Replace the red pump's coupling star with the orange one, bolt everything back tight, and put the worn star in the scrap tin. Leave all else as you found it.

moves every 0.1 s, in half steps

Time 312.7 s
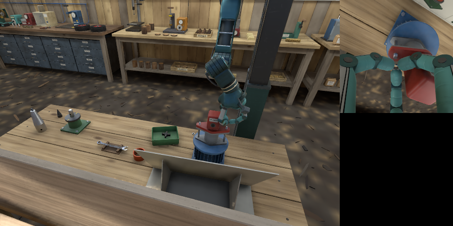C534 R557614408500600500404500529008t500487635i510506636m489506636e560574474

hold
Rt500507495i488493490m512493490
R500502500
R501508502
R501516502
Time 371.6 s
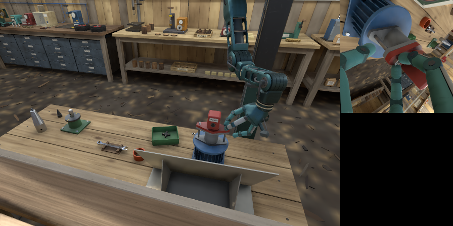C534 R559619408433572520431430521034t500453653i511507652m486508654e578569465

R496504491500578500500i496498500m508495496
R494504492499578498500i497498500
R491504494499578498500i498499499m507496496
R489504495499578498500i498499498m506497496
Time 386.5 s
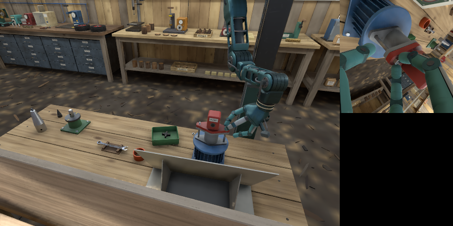C534 R560619407434571524433430526034t500453653i511507653m486508654e578568464

R492506496501578497500i498499498
R493506493499578498500i499500498m507496496
R494506492499578498500i500500499
R493502493499574498500
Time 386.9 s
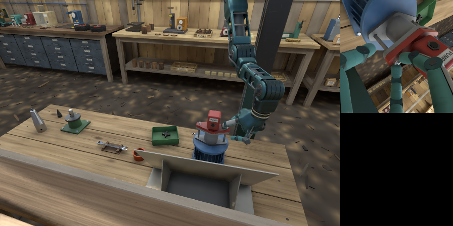C534 R559619407458571556457430557033t500453653i513507651m488507653e574557450

R494490494499546498500i499499501
R497480495497518499500i498499501
R499484498m504498497
Ri500500501
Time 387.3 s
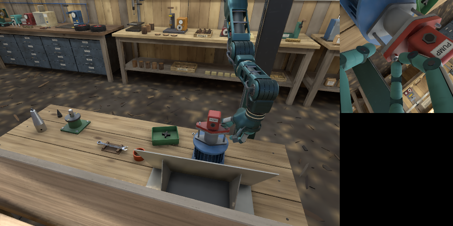C534 R558616407471572563470431566029t500453653i511507652m493504650e571555448

R501498502i501500500
hold
hold
hold
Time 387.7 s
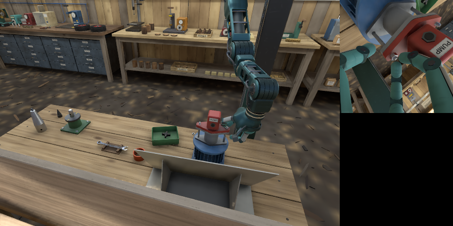C534 R558616407471572563470431566029t500453653i512507653m493504649e571555448

R516486494t500515493i506504484m486508491
R529472490501496497500t500523484
R519466482501478487500i508505487m487508492
R494466477501456473500m494503494
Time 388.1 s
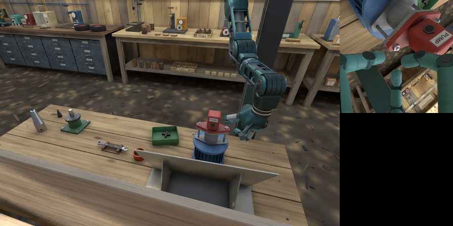C534 R562612405470573561463432563027t500474639i517510637m482510640e573553446

R453460466496440464500t500504495
R419458458487432463500t500501499
R396468463481434467500t500499501
R389482473477438472500t500499501
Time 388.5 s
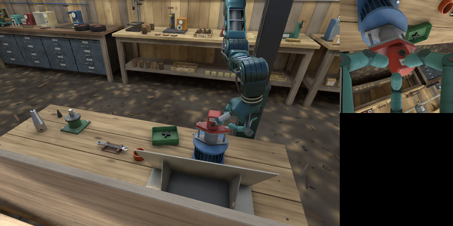C534 R550604397466584542426448543029t500477636i520511637m480511637e563552446

R385498485474440479500
R385510497470442484500
R388526512468440488500
R392540529466438489500
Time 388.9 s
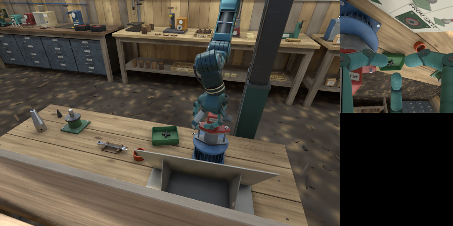C534 R523606394469595504406468510030t500477637i520512637m480511636e549556454

R402554544464436493500
R415560556463434498500
R438568573464428507500
R460570584468424514500
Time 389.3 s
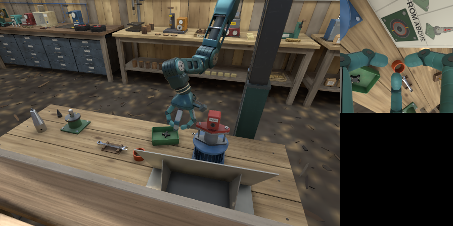C534 R504619405479591465410468471030t500477637i520512637m480511636e542567472

R486572591480422520500
R506572592493422526500
R524572587506420527500
R535570582516418528500
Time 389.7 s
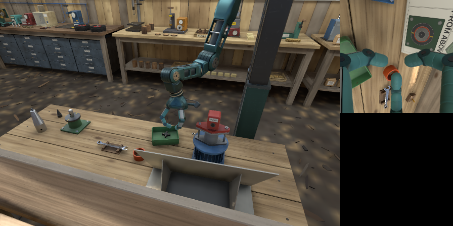C534 R505634425491585449446453430030t500477637i520512637m480511636e548576488

R545568578524416529500
R551564574530412528500
R555558569534410526500
R555554562534412523500
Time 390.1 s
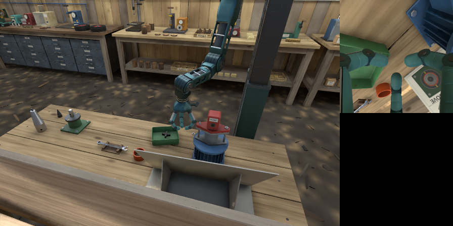C534 R516648441502594465510465407030t500477637i520512637m480511636e559580495

R555550557533412521500
R553546551534410518500
R553542547534410516500
R547536541530416513500
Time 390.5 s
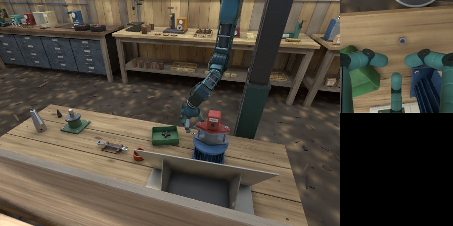C534 R527659454503600492571492430030t500477637i520512637m480511636e568583502

R528522524517448508500
R508508509506482501500
hold
R499500498
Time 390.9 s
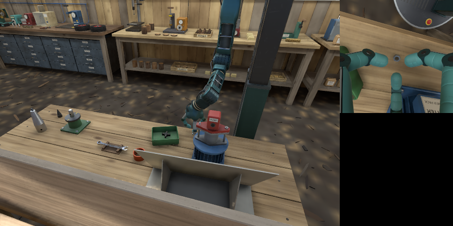C534 R531662457500600501585500448030t500477637i520512637m480511636e570583505

hold
hold
R500508500500514500500
R499516498500530500500
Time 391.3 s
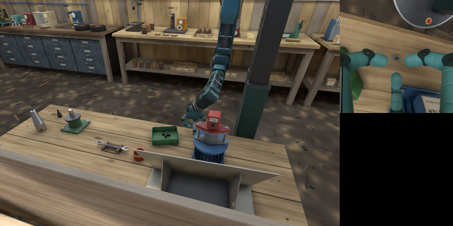C534 R531662457501600501583500444030t500477637i520512637m480511636e569583504

R496520498500536500500
R496522498501532502500
R499522498500520500500
R500520500
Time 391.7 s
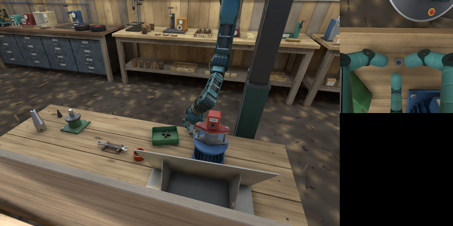C534 R530666456500600501570500428030t500477637i520512637m480511636e567582498

R501520502
R500518500
R500512500
hold
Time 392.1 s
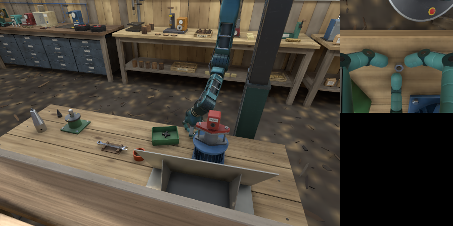C534 R530670457500600500569500427029t500477636i520511636m480511636e566582497

hold
Rt500502501i498499501m502499501
Rt500504501i496498501m504498501
Rt500504501
Rt500504500i496498500m504498500
Rt500503500i496498500m504498500
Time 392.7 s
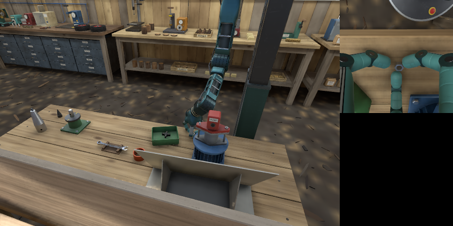C534 R530670456500600500569500427022t500481636i517510636m484509636e566582497

Rt500503500i496498500m504498500
Rt500503501i496498501m503498501
Rt500503501i496498501m503498501
Rt500503501i496498501m503498501
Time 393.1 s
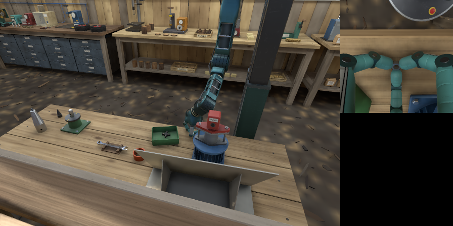C534 R530670456500600500569500427013t500485636i512507636m488507636e566582497

Rt500504501i496498501m504498501
Rt500501499i498499498m502499498
Rt500504496i493496494m507496494
Rt500508493i488493489m512493489
hold
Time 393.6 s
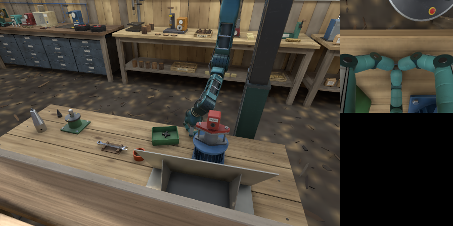C534 R530670456501600500569500427008t500487635i510506635m489506635e566582497

Ri488493491m512493491
hold
hold
R501488502
R501474502
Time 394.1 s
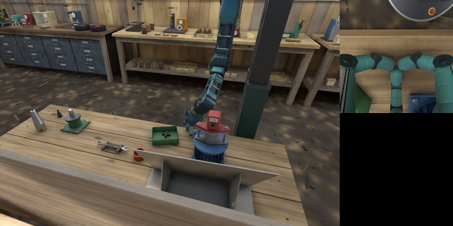C534 R530669457501600500569500427008t500487635i510506635m489506635e566582497

R501460497503500501500
R497450492
R492432481502500499500
R486416471
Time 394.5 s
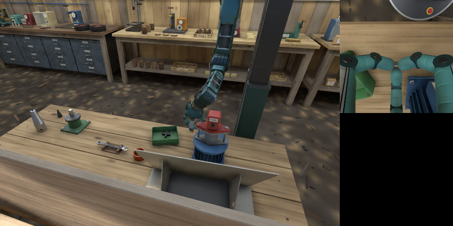C534 R529656454501600501569500427008t500487635i510506635m489506635e567582499

R480404456494498499500
R477402448490496499500
R478402442488492501500
R482404440488488503500
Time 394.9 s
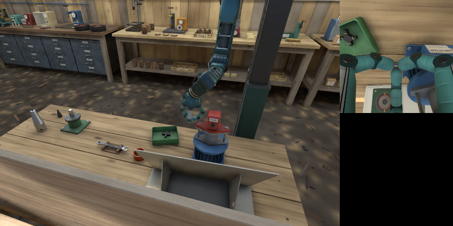C534 R524635442501600494572496431008t500487635i510506635m489506635e565581494

R488408436488482503500
R494412430491474504500
R507420423498464504500
R517430421506458501500
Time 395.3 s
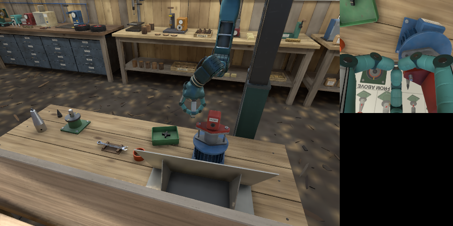C534 R525616427500600490585495448008t500487635i510506635m489506635e562578484

R523452434516454502500
R523476451518456502500
R522502471513472501500
R518518491504490499500
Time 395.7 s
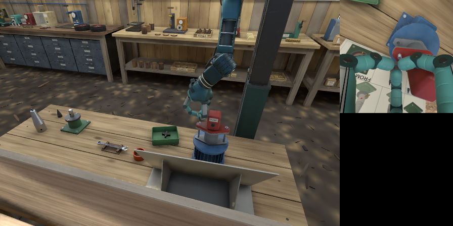C534 R529613418500600501596500471008t500487635i510506635m489506635e562573473

R510516501500498500500
hold
hold
hold
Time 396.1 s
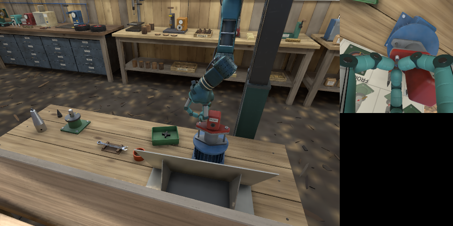C534 R530614418500600501596500472008t500487635i510506635m489506635e563574474

R502510496
R504518495
R504520495
R502520496
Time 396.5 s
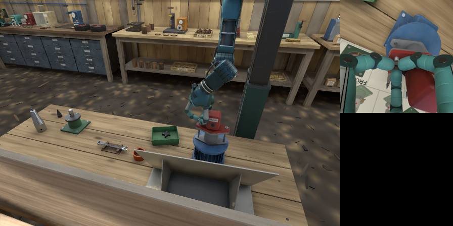C534 R531617417500600501596500472008t500487635i510506635m489506635e563574474

R502514496
R501510497
R500506500
R499506503
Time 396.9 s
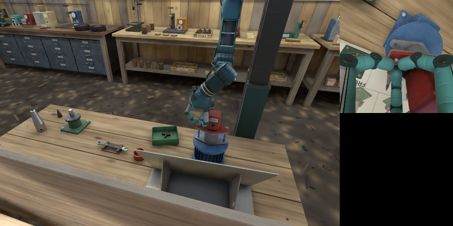C534 R531620416500600501596500472008t500487635i510506635m489506635e563574474

R500508500
R500510500
R500506500
hold
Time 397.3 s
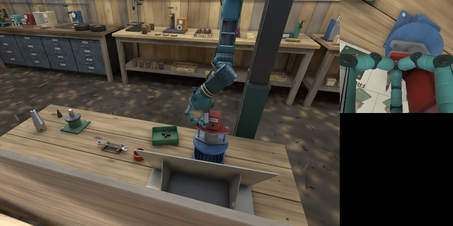C534 R531621416500600501596500472008t500487635i510506635m490506635e563574474

hold
Rt500504498i493496496m506496496
Rt500500501i499500500m501500500
Rt500499500i501500500m499500500
Rt500498500i502501500m498501500
Rt500498500i502501500m498501500
Rt500497500i502501500m498501500
